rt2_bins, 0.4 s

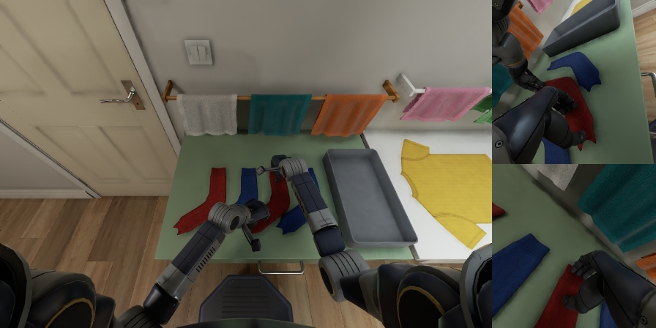R 563 -127 826, 0 0 -100, 100 8 0, 47, tips 15 16 124, 21 78 126, 4 78 125, -12 79 122, -28 81 110. L 354 -42 826, 0 0 -100, -62 79 0, 47, tips 15 -16 124, 21 -77 125, 4 -78 125, -12 -79 122, -28 -81 110. Base. Head 0 55. Camera 105 0 1559, 57 0 -82, 0 -100 0

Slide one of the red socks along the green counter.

0 127 128 123 128 128 128 130 128 128 128 128 128 128 128 128 128 128 128 128 128 128 128 129 128 122 126 128 128 129 128 128 128 128 128 128 128 128 128 128 128 128 128 128 128 128 128 128 128 128
